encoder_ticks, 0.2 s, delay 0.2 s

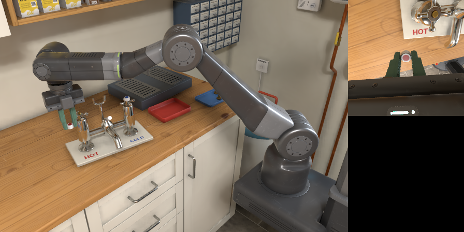R joints -47 57 33 0 91 58, 582 462 173, 0 0 -100, -19 -98 0, 20. Torso joints 484. Camera -264 785 708, 63 -58 -52, -68 -73 -2
1515,2693,2419,2047,3082,2706,20,484

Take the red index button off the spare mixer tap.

1477,2735,2507,2050,2951,2744,0,484
